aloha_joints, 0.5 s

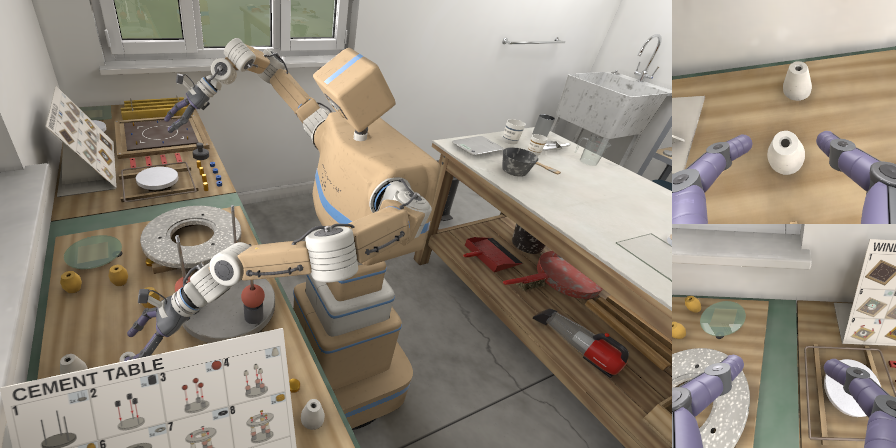R joints 149 59 -110 110 -74 -3 -130, 510 -380 1105, 77 1 -64, 1 -100 0, 70, tips 0 -43 146, 0 43 146. L joints 107 30 -121 73 -31 -14 -142, 689 271 881, 76 -9 -64, -12 -99 0, 56, tips 0 37 146, 0 -36 146. Torso joints 381. Base. Camera 571 923 1634, -38 -72 -59, -91 41 8
[1.872, 0.521, -2.110, 1.279, -0.537, -0.239, -2.477, 0.44, 0.000, 0.037, 0.146, 0.000, -0.036, 0.146, 2.597, 1.023, -1.913, 1.924, -1.298, -0.045, -2.267, 0.55, 0.000, -0.043, 0.146, 0.000, 0.043, 0.146, 0.381, 0.000, 0.000, 0.000]

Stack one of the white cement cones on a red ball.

[1.759, 0.471, -2.129, 1.165, -0.439, -0.237, -2.513, 0.44, 0.000, 0.036, 0.147, 0.000, -0.036, 0.146, 2.597, 1.023, -1.912, 1.924, -1.298, -0.045, -2.267, 0.55, 0.000, -0.044, 0.146, 0.000, 0.043, 0.146, 0.381, 0.000, 0.000, 0.000]
